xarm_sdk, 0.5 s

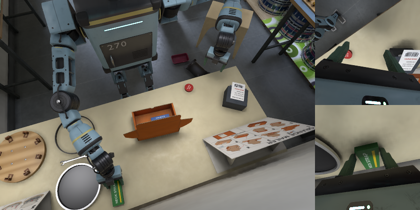R 678 -267 859, 43 -3 -90, 8 100 0, 64. L 248 449 980, 1 0 -100, 71 70 1, 93. Base. Camera 761 -58 1873, -39 12 -91, 31 95 -1
right.set_servo_cartesian([677.7, -267.0, 859.3, -179.9, 25.7, 175.7])
right.set_gripper_position(496)
left.set_servo_cartesian([248.0, 449.2, 980.1, 179.5, 0.3, 134.4])
left.set_gripper_position(715)
base.move(0.0, 0.0, 0.0)

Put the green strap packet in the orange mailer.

right.set_servo_cartesian([677.6, -265.8, 875.3, -179.9, 25.7, 175.7])
right.set_gripper_position(368)
left.set_servo_cartesian([248.0, 449.1, 980.1, 179.5, 0.3, 134.4])
base.move(-0.1, 0.0, 0.0)
